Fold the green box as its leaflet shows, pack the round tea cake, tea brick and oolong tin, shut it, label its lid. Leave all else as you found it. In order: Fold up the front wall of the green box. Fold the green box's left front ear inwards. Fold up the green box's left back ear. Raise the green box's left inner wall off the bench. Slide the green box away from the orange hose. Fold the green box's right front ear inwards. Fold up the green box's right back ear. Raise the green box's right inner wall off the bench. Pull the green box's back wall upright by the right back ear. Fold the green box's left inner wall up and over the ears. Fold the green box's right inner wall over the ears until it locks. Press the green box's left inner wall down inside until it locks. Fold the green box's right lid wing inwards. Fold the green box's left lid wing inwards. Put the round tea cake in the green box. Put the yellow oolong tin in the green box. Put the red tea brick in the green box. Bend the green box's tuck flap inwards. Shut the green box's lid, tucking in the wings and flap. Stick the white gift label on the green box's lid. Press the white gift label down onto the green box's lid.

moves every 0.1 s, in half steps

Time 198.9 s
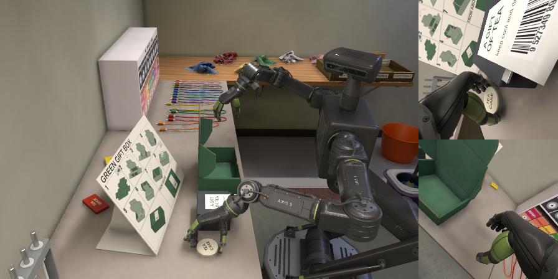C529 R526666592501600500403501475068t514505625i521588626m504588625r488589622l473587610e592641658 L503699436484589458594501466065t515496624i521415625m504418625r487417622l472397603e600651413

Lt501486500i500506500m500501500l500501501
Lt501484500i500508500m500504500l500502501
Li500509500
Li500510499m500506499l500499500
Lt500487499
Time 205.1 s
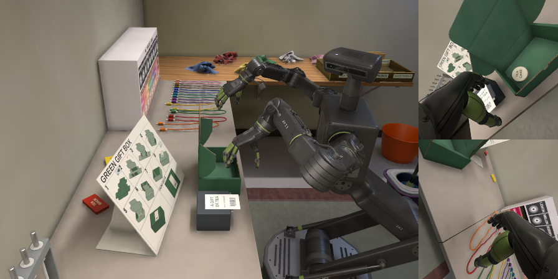C529 R529668635480593531414498449089t515495624i521599626m504599625r488600622l473597606e618647673 L533662493498598482599500490083t515503625i521404626m504404625r487404622l473406608e579627426

R509504565515488507500 L507482429533516497500
R509502565516486508500 L507484429533514497500
R506504561515488507500 L507486433530514498500
R503502537510494504500 L504490460517508499500
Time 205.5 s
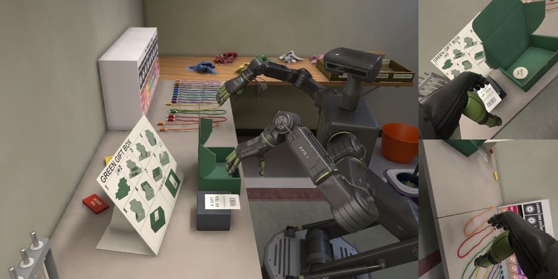C529 R530669648472588539419500442089t515495624i521599626m504599625r488600622l473597606e627648676 L535659480499600504598502480083t515503625i521404626m504404625r487404622l473406608e597647414

R501500513 L501496487
R499500502500500500500
hold
hold
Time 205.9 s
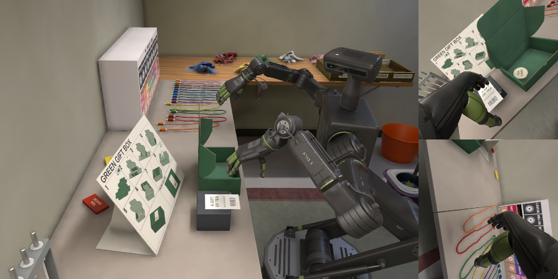C529 R530669651471587541420501441089t515495624i521599626m504599625r488600622l473597606e628649676 L535659477499600509597503477083t515503625i521404626m504404625r487404622l473406608e599649414

hold
hold
L499500502
hold
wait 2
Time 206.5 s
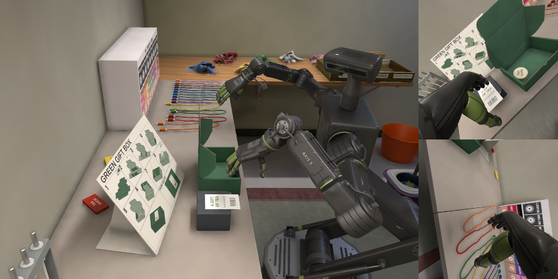C529 R530669651471587541420501441089t515495624i521599626m504599625r488600622l473597606e628649676 L535659477499600509597503478083t515503625i521404626m504404625r487404622l473406608e599648414

B501499503
B506498512
R500500500 B513495525
B520493537
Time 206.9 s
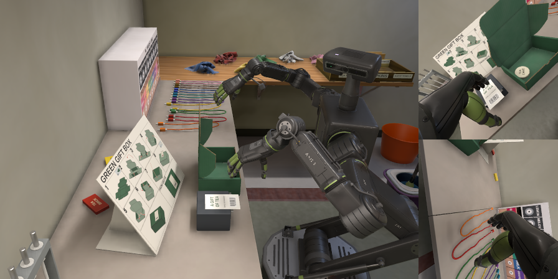C529 R525669648469586539422500438089t515495624i521599626m504599625r488600622l473597606e620649677 L536659474498600509598503481083t515503625i521404626m504404625r487404622l473406608e601648414

R493504503 B525491548
B530489558
B534488565
B536488570
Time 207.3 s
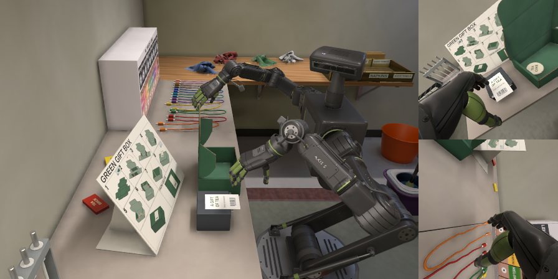C529 R496669634463587533434500425089t515495624i521599626m504599625r488600622l473597606e586649678 L537659465497600508600503498083t515503625i521404626m504404625r487404622l473406608e612648416

B538487573
B538487573
B538488572
B536488569
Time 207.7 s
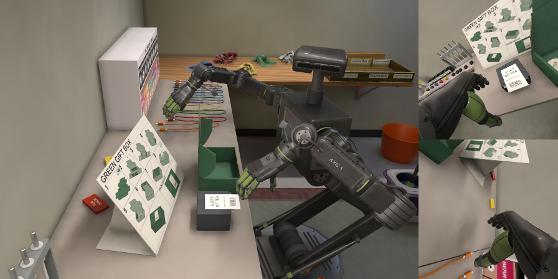C529 R463669607456587524452500412089t515495624i521599626m504599625r488600622l473597606e541649671 L541659452495600507598503521083t515503625i521404626m504404625r487404622l473406608e625649421

B533489563
B528490554
B522492544
B516494533
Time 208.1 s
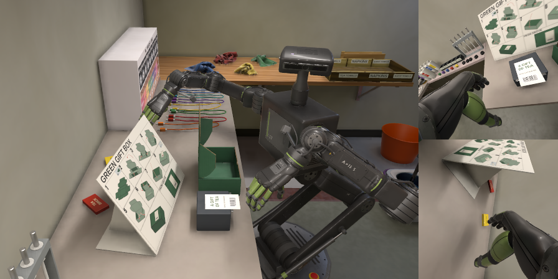C529 R442670582453587517468501405089t515495624i521599626m504599625r488600622l473597606e508649658 L545659443494600507593503537083t515503625i521404626m504404625r487404622l473406608e634649427

B510496521
hold
hold
hold
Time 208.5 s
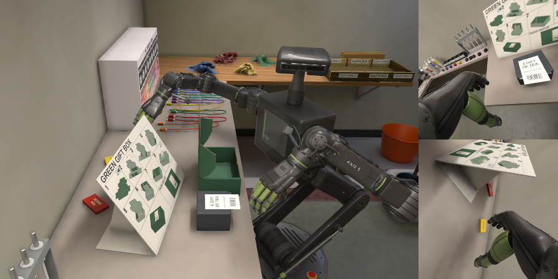C529 R439669577452587515471501404089t515495624i521599626m504599625r488600622l473597606e502649655 L547659441494600506591503541083t515503625i521404626m504404625r487404622l473406608e637649429

hold
hold
hold
hold
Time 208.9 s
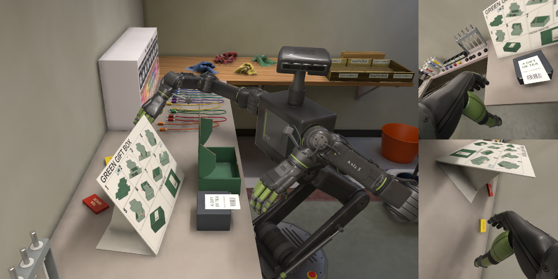C529 R439669577452587515471501404089t515495624i521599626m504599625r488600622l473597606e502649655 L547659441494600506591503541083t515503625i521404626m504404625r487404622l473406608e636648429

hold
R477508488500486500500m500499500r500499500
R455518474500472500500
R447522468500466500500
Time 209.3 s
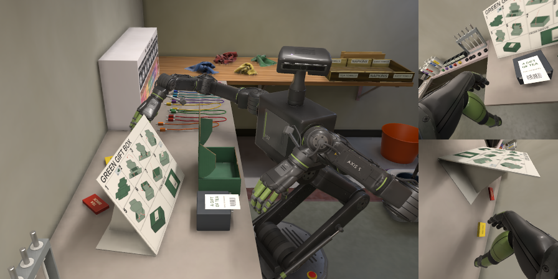C529 R433672573451587508485501401089t515495624i521599626m504599625r488599622l473597606e499650652 L547659441494600506591503541083t515503625i521404626m504404625r487404622l473406608e636648429

R447520468500466500500
R448520470498466499500
R450520471497466501500
R449520472499468502500
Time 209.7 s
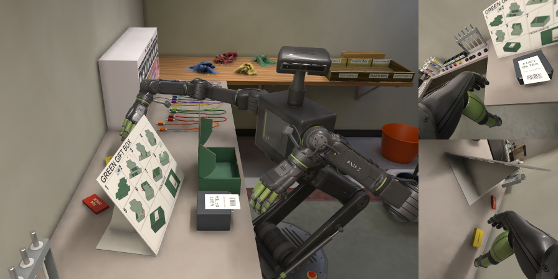C529 R421677566451587495510500401089t515495624i521599626m504598625r488599622l473597606e492652642 L547659441494600506591503541083t515503625i521404626m504404625r487404622l473406608e636648429

R447520471502468501500
R446522470502466501500
R445526467499468502500
R450532471499478502500
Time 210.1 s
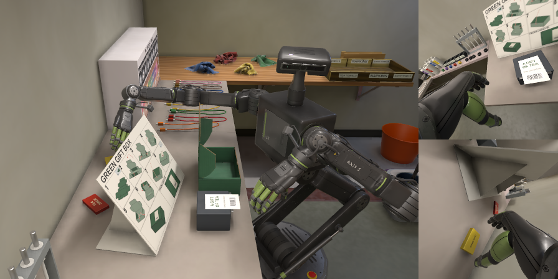C529 R409682558453587483534500406089t515495624i521599626m504598625r488599622l473597606e484654624 L547659441494600506591503541083t515503625i521404626m504404625r487404622l473406608e636648429

R453538477499486502500
R461534483499490502500
R481518493502496501500
hold
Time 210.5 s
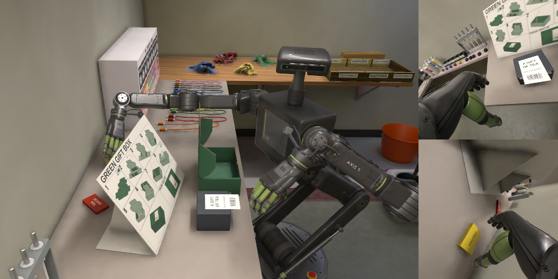C529 R402688554454587480539500408089t515495624i521599626m504598625r488599622l473597606e481653608 L547659440494600507591503541083t515503625i521404626m504404625r487404622l473406608e636648429

R500498504
hold
hold
hold
hold
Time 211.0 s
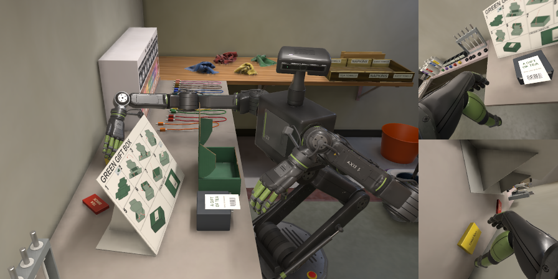C529 R402689554454587481539500408089t515495624i521599626m504598625r488599622l473597606e481653607 L547659441494600507591503541083t515503625i521404626m504404625r487404622l473406608e636648429

R502496504
hold
hold
hold
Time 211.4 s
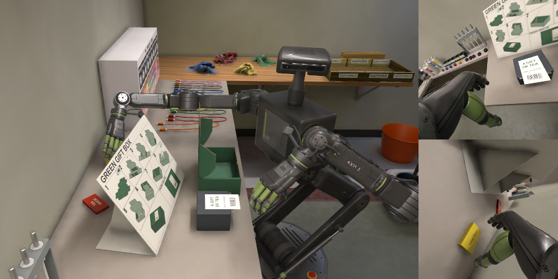C529 R402688554454587481539500408089t515495624i521599626m504598625r488599622l473597606e481653608 L547659441494600507591503541083t515503625i521404626m504404625r487404622l473406608e636648429

R500518504498502503500
R500536507497502505500
R499538509497502505500
R500528504
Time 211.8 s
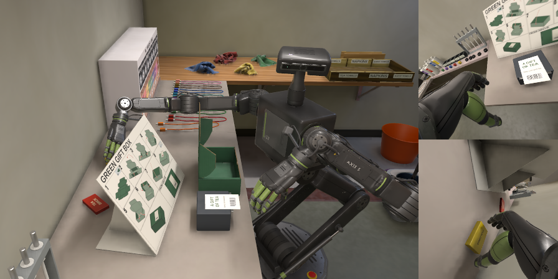C529 R402695555451585480538500407089t515495624i521599626m504598625r488599622l473597606e482658612 L547659441494600507591503541083t515503625i521404626m504404625r487404622l473406608e636648429

R501526503e499510502
R502524501e499504502
R502512501e499500502
R502502501e500504500
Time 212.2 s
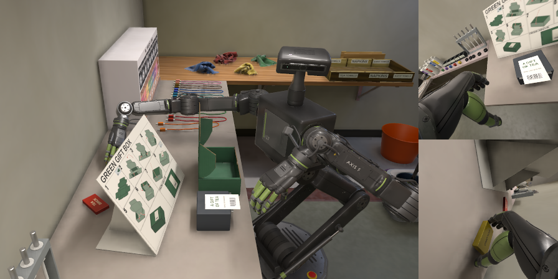C529 R402700555451585480538500407089t515495624i521599626m504598625r488599622l473597606e482660612 L547659441494600507591503541083t515503625i521404626m504404625r487404622l473406608e636649429

hold
Rt500506500i500496500m500495500r500496500l500495502
hold
Rt500506500m500495500r500496500l500495502
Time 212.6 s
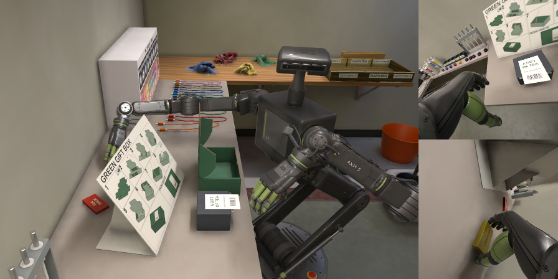C529 R402700555451585480538500407080t515500624i521596626m504594625r488595622l473591609e482660612 L547659441494600507591503541083t515503625i521404626m504404625r487404622l473406608e636648429

Rt500505500i500497500m500495500r500496500l499494501
Rt500506500i500497500m500495500r500496500l499496500
Ri500497500m500495500r500496500l499497500
Rt500505500i500497500m500495500r500496500l499501499
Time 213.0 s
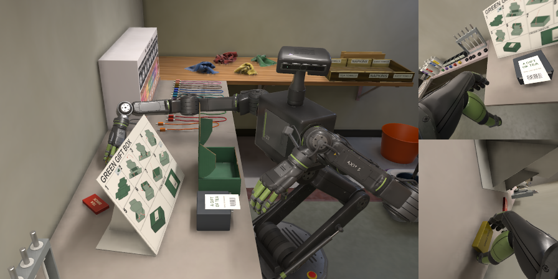C529 R402700555451585480538500407070t515505624i521593626m504589625r488591622l473583611e482660612 L547659441494600507591503541083t515503625i521404626m504404625r487404622l473406608e636648429

Rt500505500i500497500m500495500r500496500l499503498
Rt500500501i500496500m500501500r500495500
Rm500501500r500495500l499508498
Ri500496500r500495500
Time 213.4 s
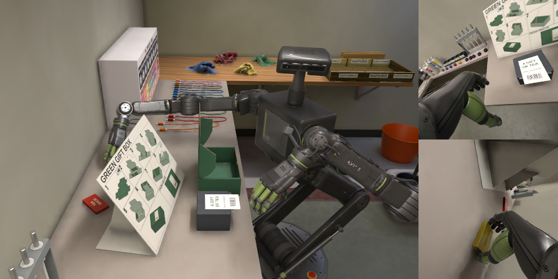C529 R402700555451585480538500407069t515505625i521590626m504589625r488585622l473586610e482660612 L547659441494600507591503541083t515503625i521404626m504404625r487404622l473406608e636648429

Rt500498500i500496500r500495500
Rt500497499r500495500
Rt500496499i500496500r500495500
Ri500496500r500495500
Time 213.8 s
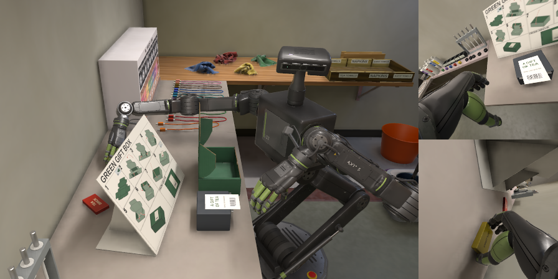C529 R402700555451585480538500407071t515502624i520587625m504589625r488579622l472590609e482660612 L547659441494600507591503541083t515503625i521404626m504404625r487404622l473406608e636648429

Ri501496500r500495500
Ri501496500r500495500
Ri501495500r500495500
Ri500495500r500495500
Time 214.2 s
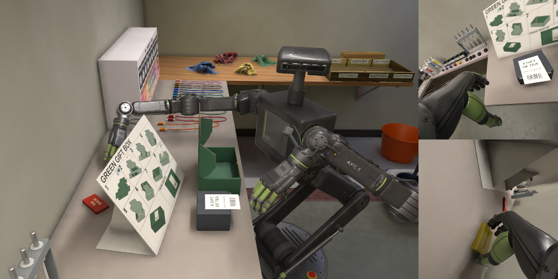C529 R402699555451585480538500407071t515500624i521584625m504589625r488573622l472590609e482660612 L547659441494600507591503541083t515503625i521404626m504404625r487404622l473406608e636648429

Rt500502500i501500500r500498500
Rt500510501i500498500m500498500r500509500
Rt501517501i500495500m500496500
Rt501520500i500491499m500495499
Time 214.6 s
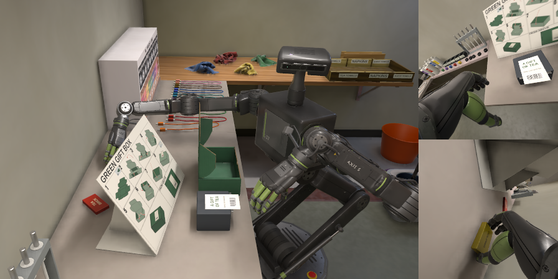C529 R402700555451585480538500407066t515505625i521585625m504587625r488580622l472590609e482660612 L547659441494600507591503541083t515503625i521404626m504404625r487404622l473406608e636648429

Ri500489499
Ri500486499m500496499
Rm500496500r500499500
hold
R502492501
R504462505500502500500
